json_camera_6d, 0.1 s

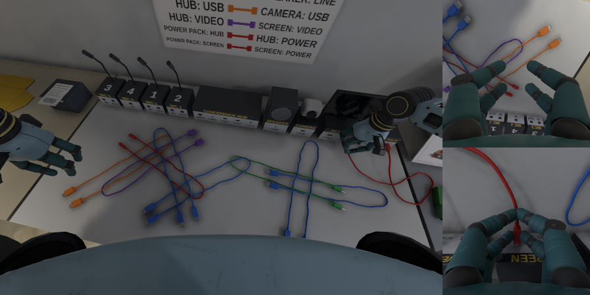R 447 -4 613, 0 47 88, -98 -17 9, 0, tips 18 -4 129, 19 5 131, -19 11 131, -19 -10 130. L -370 40 412, 0 50 87, -100 0 0, 27, tips 19 22 131, 19 -21 131, -19 -21 131, -19 21 131. Base. Head 0 60. Camera 569, 0 -50 -87
{"right": {"position": [0.447, -0.004, 0.613], "rotation": [-0.195, 0.868, -0.457, -0.981, -0.173, 0.091], "gripper": 0.000, "thumb": [0.018, -0.004, 0.129], "index": [0.019, 0.005, 0.131], "middle": [-0.019, 0.011, 0.131], "ring": [-0.019, -0.010, 0.130]}, "left": {"position": [-0.370, 0.040, 0.412], "rotation": [0.000, 0.866, -0.500, -1.000, -0.002, -0.003], "gripper": 0.027, "thumb": [0.019, 0.022, 0.131], "index": [0.019, -0.021, 0.131], "middle": [-0.019, -0.021, 0.131], "ring": [-0.019, 0.021, 0.131]}, "base": [0.000, 0.000, 0.000], "head": [-0.001, 1.049]}

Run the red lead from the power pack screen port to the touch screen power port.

{"right": {"position": [0.449, -0.013, 0.618], "rotation": [-0.196, 0.870, -0.453, -0.981, -0.173, 0.091], "gripper": 0.000, "thumb": [0.018, 0.026, 0.107], "index": [0.019, -0.038, 0.089], "middle": [-0.019, -0.032, 0.094], "ring": [-0.019, 0.033, 0.093]}, "left": {"position": [-0.370, 0.040, 0.413], "rotation": [0.000, 0.866, -0.501, -1.000, -0.002, -0.003], "gripper": 0.027, "thumb": [0.019, 0.022, 0.131], "index": [0.019, -0.022, 0.132], "middle": [-0.019, -0.022, 0.132], "ring": [-0.019, 0.022, 0.132]}, "base": [0.000, 0.000, 0.000], "head": [-0.001, 1.047]}
